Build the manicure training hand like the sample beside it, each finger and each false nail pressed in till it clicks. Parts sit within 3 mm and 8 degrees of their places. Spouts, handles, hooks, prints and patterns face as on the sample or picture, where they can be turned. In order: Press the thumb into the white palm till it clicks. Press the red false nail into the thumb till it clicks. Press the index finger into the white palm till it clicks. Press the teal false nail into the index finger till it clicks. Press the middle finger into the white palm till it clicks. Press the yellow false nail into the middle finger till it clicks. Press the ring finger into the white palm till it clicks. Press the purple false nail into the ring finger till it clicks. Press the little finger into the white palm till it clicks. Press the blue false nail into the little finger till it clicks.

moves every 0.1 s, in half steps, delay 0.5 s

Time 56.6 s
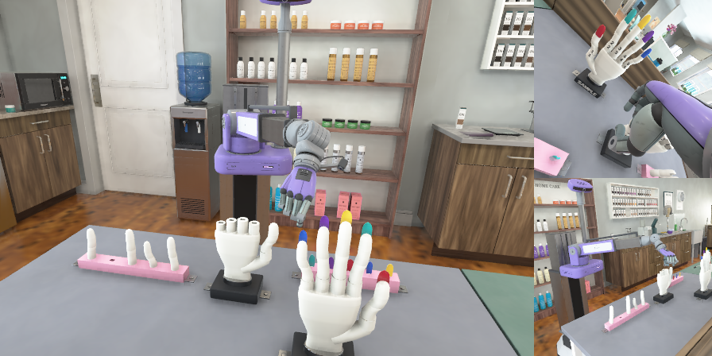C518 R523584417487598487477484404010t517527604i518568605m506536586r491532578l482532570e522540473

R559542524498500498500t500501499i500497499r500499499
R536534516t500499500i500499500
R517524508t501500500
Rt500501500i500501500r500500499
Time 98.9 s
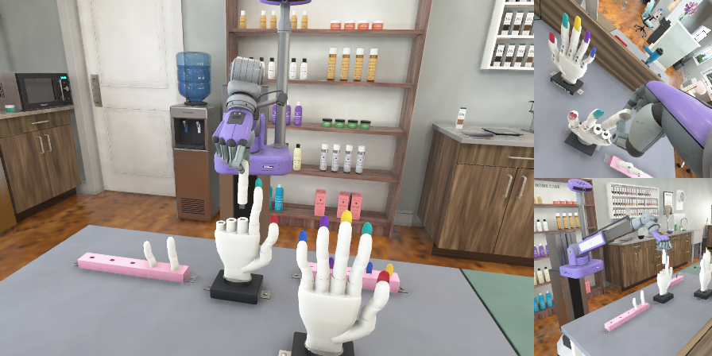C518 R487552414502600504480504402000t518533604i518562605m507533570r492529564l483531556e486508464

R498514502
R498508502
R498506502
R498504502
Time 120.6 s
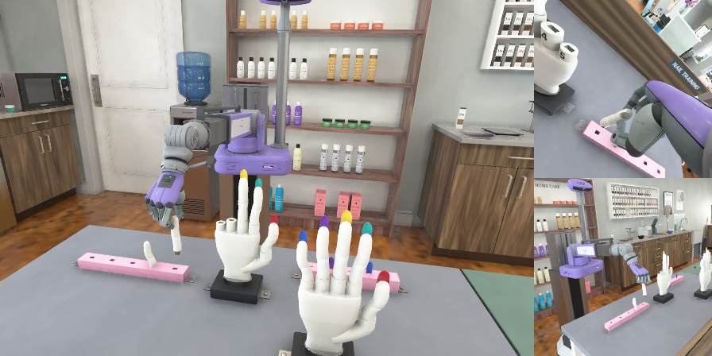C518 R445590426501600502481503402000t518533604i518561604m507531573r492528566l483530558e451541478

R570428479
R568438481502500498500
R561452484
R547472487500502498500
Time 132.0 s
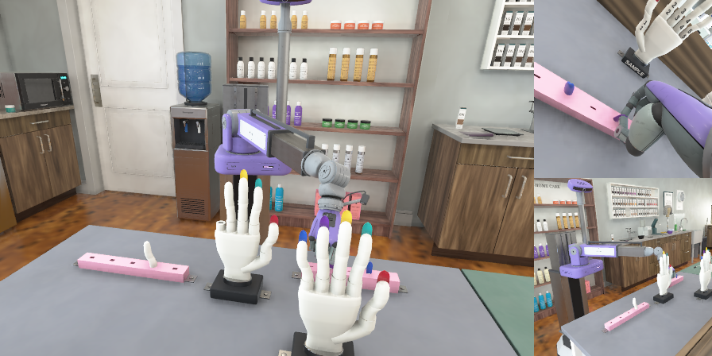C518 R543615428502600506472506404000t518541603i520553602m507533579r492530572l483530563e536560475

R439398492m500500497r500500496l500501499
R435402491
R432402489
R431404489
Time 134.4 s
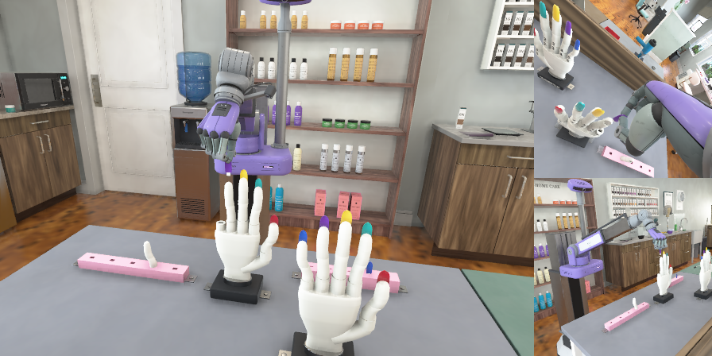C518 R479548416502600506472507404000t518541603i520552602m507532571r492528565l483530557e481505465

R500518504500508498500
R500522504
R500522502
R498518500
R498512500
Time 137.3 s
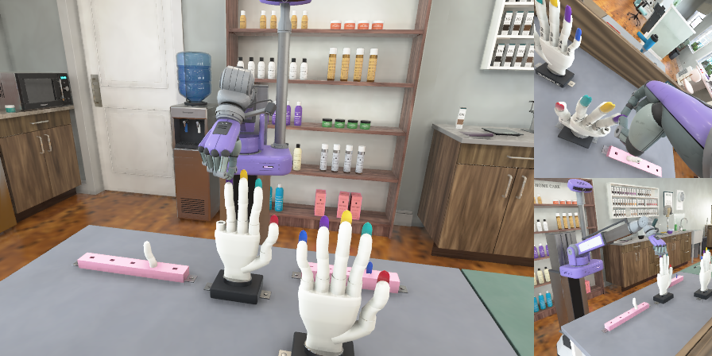C518 R479557416503600506471507404000t518540604i520552603m507532570r492529564l483531556e481513465

Rr499500500
Rt500499500i500501500r500500499
Rt500499500r500500499
Rt500497500i499503501m500500501r500500501l500500501
Rt500493500i499509502m500501506r500500503l500499504
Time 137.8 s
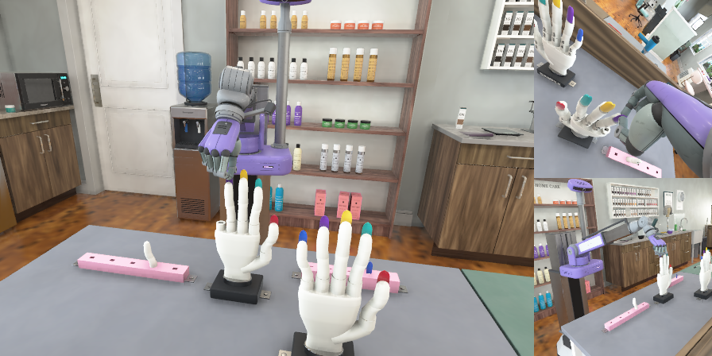C518 R479557416503600506472507404000t518540604i520552603m507532570r492529564l483531556e481512465

Rt500489499i498512502m500502509r500499506l500500508
R498496502t500492500i499508501m500502509r500501510l500500505
R496484502t500497500m500503509l500501508
R492476505t500502500m499502508l500501506
R473484511496500500500r500502503l500501506
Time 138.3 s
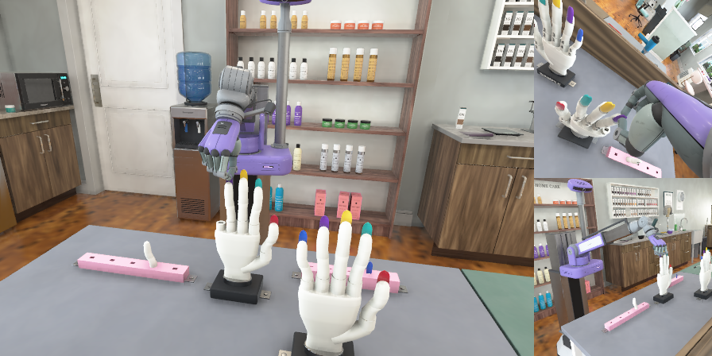C518 R479557416503600506472507404000t518536604i520556604m507532571r492529565l482531557e481512465

R452502517492498501500m500501503
R428528524486496503500r500501502l500501502
R416546527480494504500t500498500i499502500l500501502
R411558529477494506500
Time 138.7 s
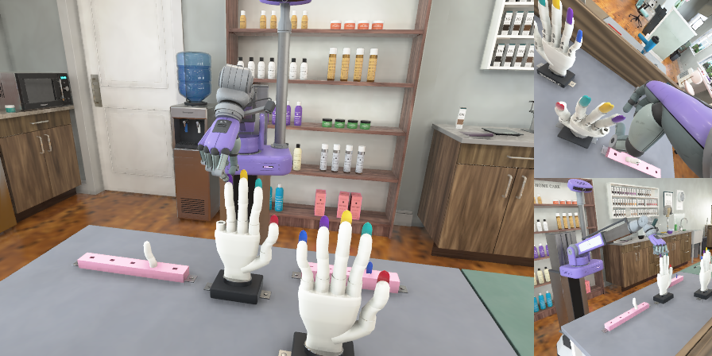C518 R479556416503600506472507404007t518528604i518566605m507535582r492530575l482531565e481512465

R411564529475494507500
R411570529475494507500
R413570529475494507500
R417570529477494506500
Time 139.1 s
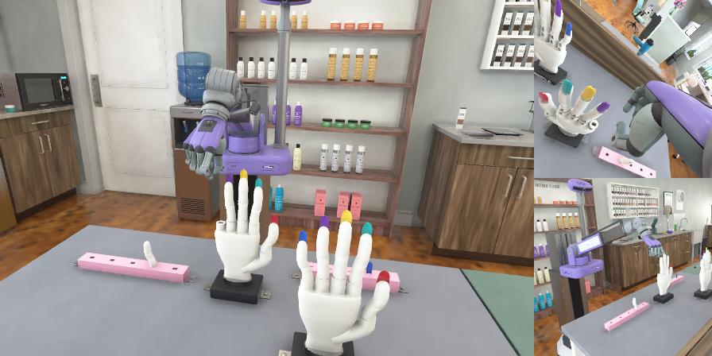C518 R468558419502600499474500403006t518530604i518566605m506536586r492531578l482532570e474514470

R418572527479494506500
R420576526486496505500
R424578524492498503500
R438570521
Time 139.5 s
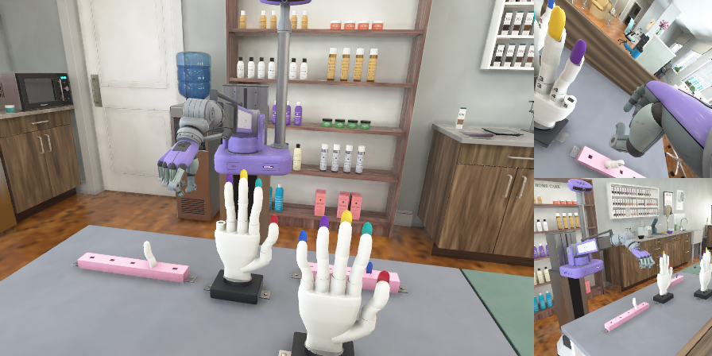C518 R448574425497598480480480404009t518528604i518567605m507536587r492531578l482533571e455534487

R451560517
R471544511
R486530505
R494514503
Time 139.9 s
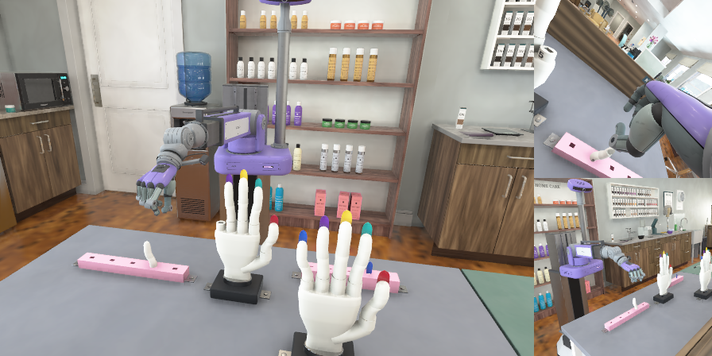C518 R434587429495595470483469406009t518528604i518568605m507536587r492531578l482533571e445547494

hold
hold
hold
hold
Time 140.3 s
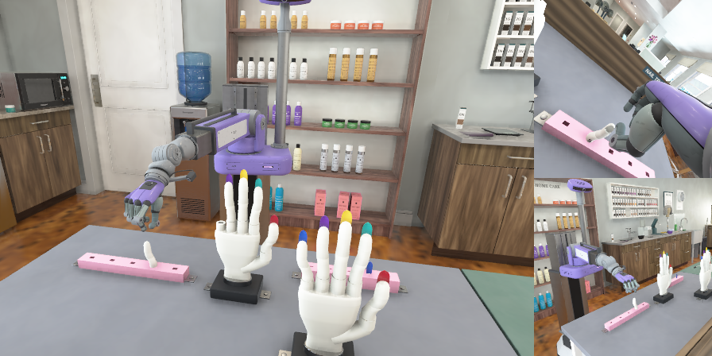C518 R425599432495595469484468407009t518528604i518568605m507536587r492531578l482533571e437558497

hold
R502498500
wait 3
R500506498506500499500
R497514494512500499500
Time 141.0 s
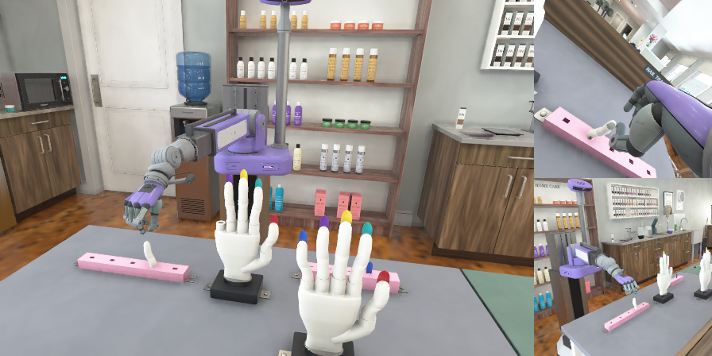C518 R425600432495595469484469407009t518528604i518568605m507536587r492531578l482533571e437560497

R497522490522500496500
R497526490530500495500
R497526494534502495500
R498526496534502495500
R498524500526500495500
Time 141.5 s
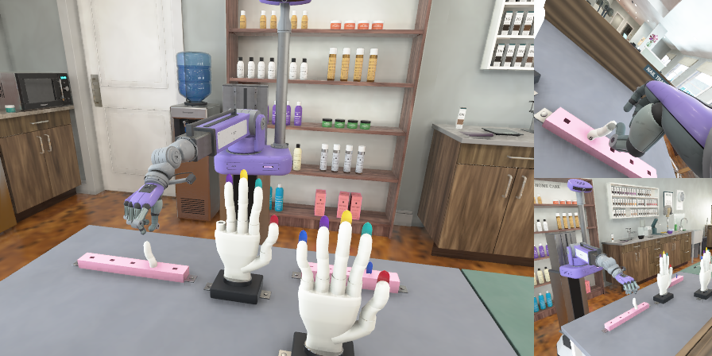C518 R425600431495595470484470406009t518528604i518568605m507536587r492531578l482533571e437560497

R500524500518500496500t500502500i500498500
R500522502t500505500i501495499
R500518500504500500500
R500510502i501495499
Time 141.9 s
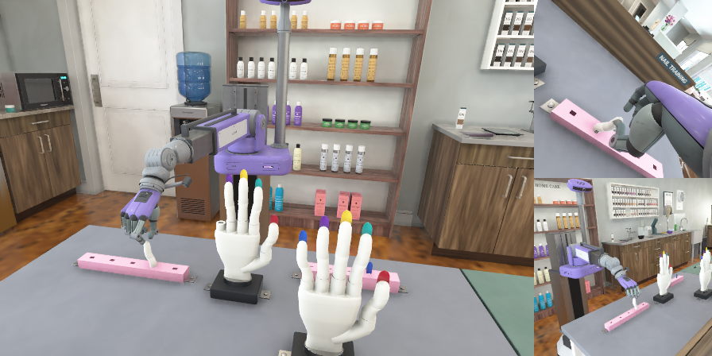C518 R424606430498599488482488402009t518528604i518568605m507536587r492531578l482533571e435558488

Rt500502500i501495499
Rt500497500
Rt500499499i500499499r500500499l501500500
Rt500502498i500497498m500499498r500499496l501499498
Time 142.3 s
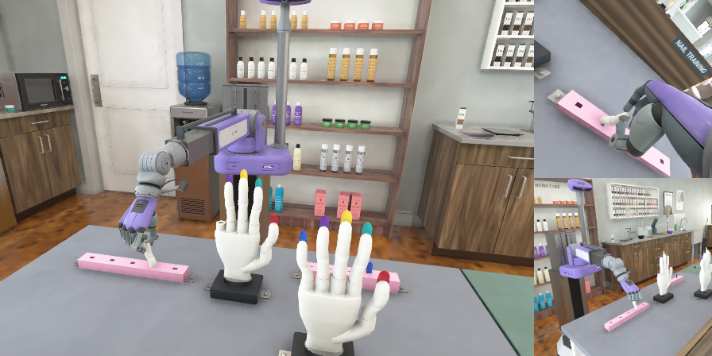C518 R424611430501600502482502402006t518530604i518566605m507536587r492531578l482533571e433559481

Rt500506498i500496498m500498496l501499496
Rm500498496r500499496l502499496
Rm500498496r500499496l502499496
Rt500501500i500497499m500498496r500499496l501499496
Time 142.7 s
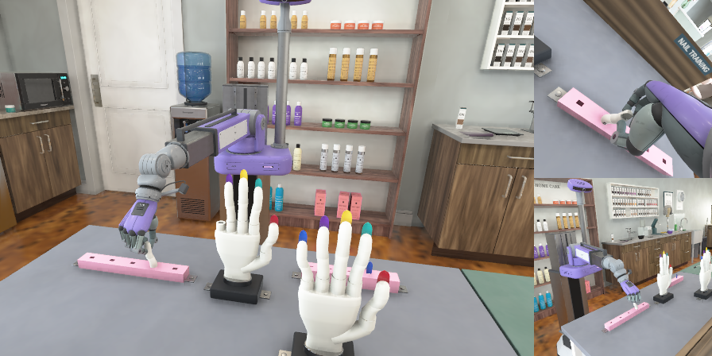C518 R424613430501600503482503402002t518531604i519560604m507536586r492531578l482533571e433560481

R500494500m500499496r500499496
R500484500m500499496r500499496l500500498
R502470500t500501499m500500497r500500496
R506456499
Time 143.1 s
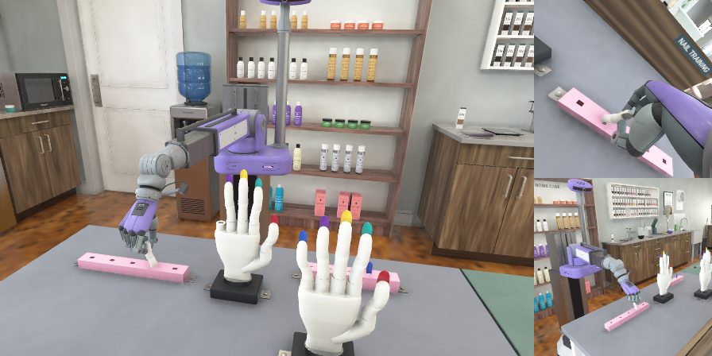C518 R424613430501600503482503402000t518533603i519561604m507534583r492531575l483531566e433560481

R520442496
R539428492
R555418486
R566412481500502498500
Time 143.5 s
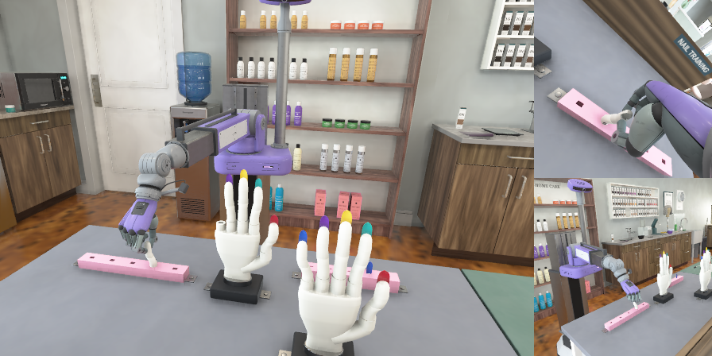C518 R425611430501600503482503402000t518533604i518561605m507533578r492529571l483531562e434558481

R570414481t500502499i501496498
R572418480502502498500t500503498i501495497m500500498r499500497l501500499
R576420480m500500497r500500496l501500498
R576424480t500504498i501494497m500499496l501500497
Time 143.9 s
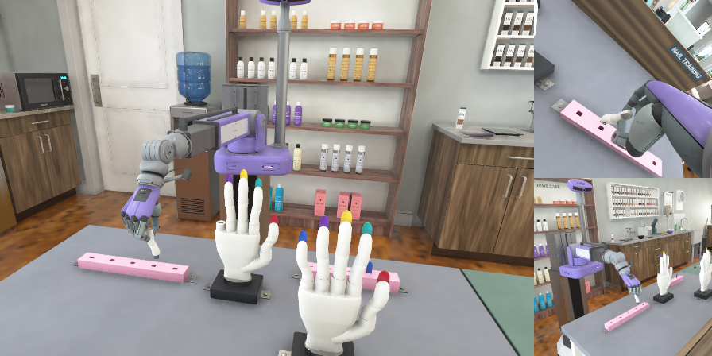C518 R430599429501600502482503402000t518533604i518561605m507533577r492530569l483531562e440547479

R578426480500502498500i501493497m500500496r500500496
R580428478t500505497r500500496l501500498
R576436478m500500498
R567452483500500498500
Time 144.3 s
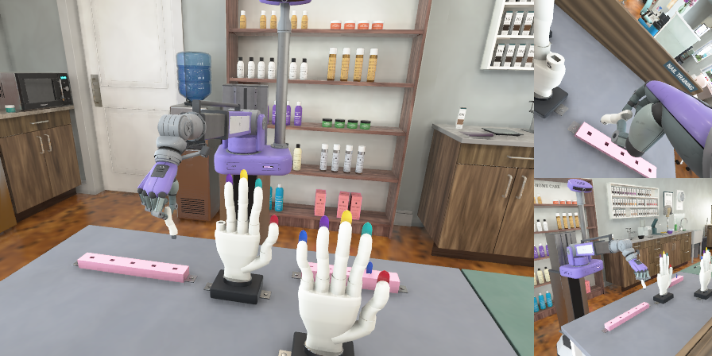C518 R445581425502600503480503402000t518534604i519561604m507533576r492530568l483531561e452532475

R551470487
R533492493t500504497m500500499
R518502496t500503497i501495497
R506504499t500501498i501497498m500500501r499500499
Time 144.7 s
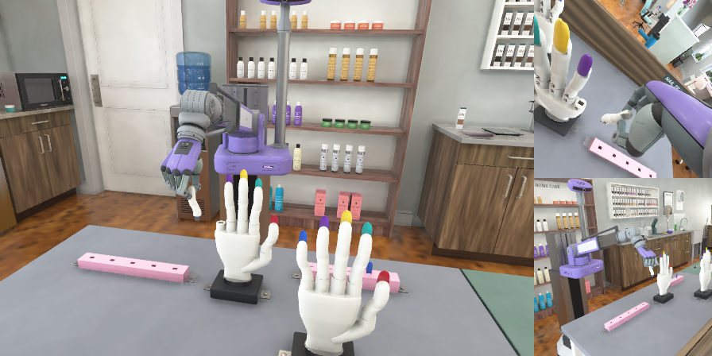C518 R461567420502600503479504402000t518534604i518560604m507533571r492529565l483530557e466520470

Rm500500503r499500501l500501503
Rm500500504r499500502l500501504
Rt499501499m500501504
hold
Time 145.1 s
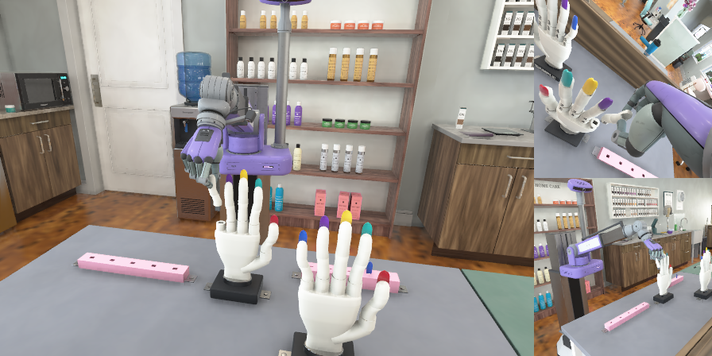C518 R470562417503600503479504402000t518534604i518561605m507533571r493529564l483530557e472517468

Rm500500502r500500501l501500503
hold
R496498504
hold
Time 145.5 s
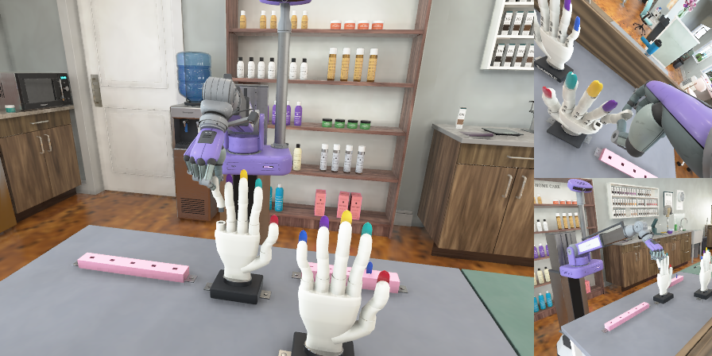C518 R471563417503600503479504402000t518534604i519561604m507533573r492529566l483531559e472518468

hold
hold
R500508500500502500500
R500518500498504500500
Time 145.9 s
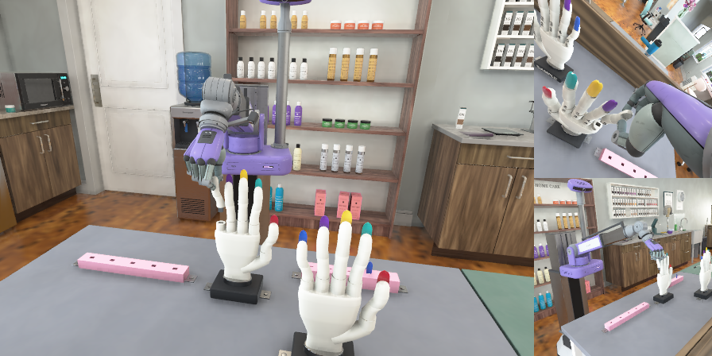C518 R471563417503600503480504402000t517534604i519561604m507533576r492529568l483531561e472518468

R500526502498506500500
R500526502
R500520502498502500500
R500514502
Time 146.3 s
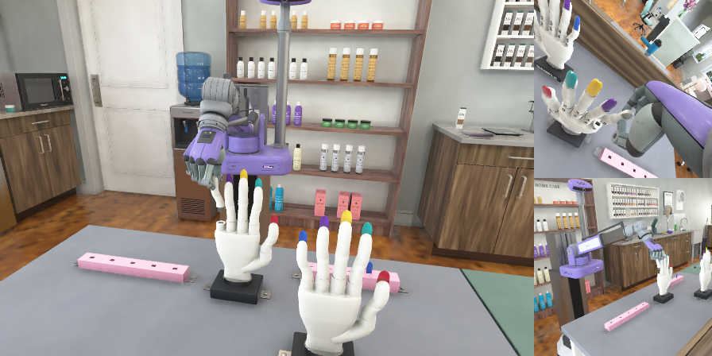C518 R471563417503600503479504402000t517534604i519561604m507533576r492529569l483531561e472518468

R498510502
R498506502
R498502502
hold
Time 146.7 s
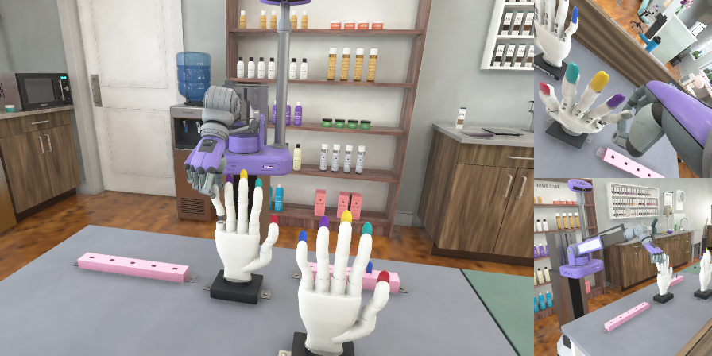C518 R471569417503600502476503403000t517534604i519561604m507533576r492529569l483531561e473523468

hold
R500506502500510500500t500502499i500496498
R500514504500516500500t501503498i501495497m500500498r500500497l501500499
R500516504500512500500i501494497m500500497r500500496l501500498
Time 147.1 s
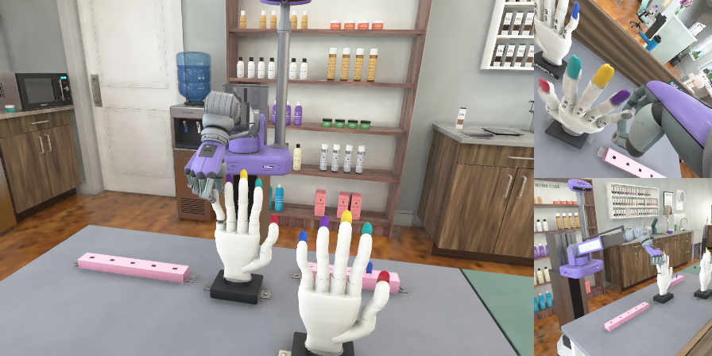C518 R471570417503600502476502403000t517534604i519561604m507533576r492529569l483531561e473525469

R498512502m500500496l501500497
R498510502t500504498m500500496r500500496
R498512502t500505497i501493497
R500514500t500506497i501492497l501500499
R500514500t501507497i502491496
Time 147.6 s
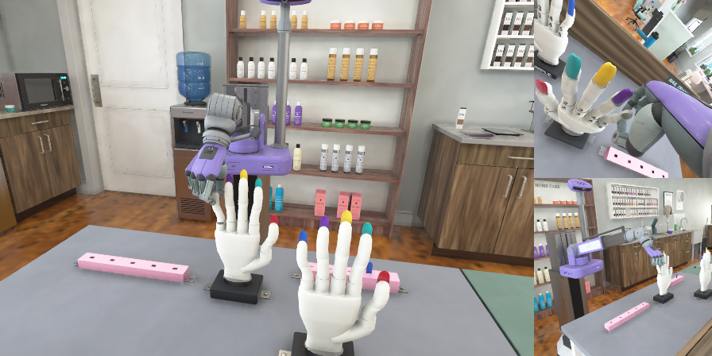C518 R471572417503600502471502404000t518534604i519561604m507533576r492529569l483531561e475526469

Rt501508496i502490495r499500498
Rt501509496i502489495
R500514500
hold
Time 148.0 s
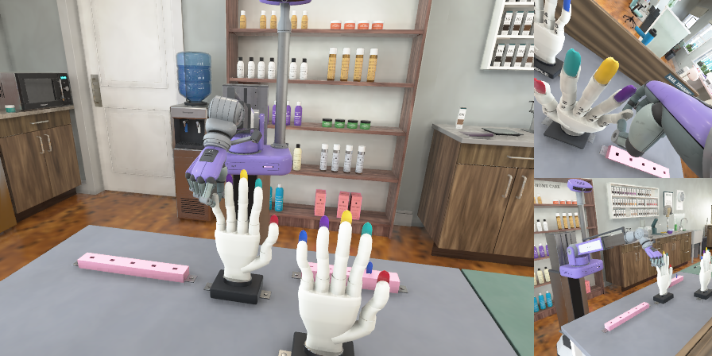C518 R471573417503600501469502405000t518534603i519561604m507533571r492529565l483531558e475527469

hold
R500508500
R500502500
R500498500
R500494500
R500494502
hold
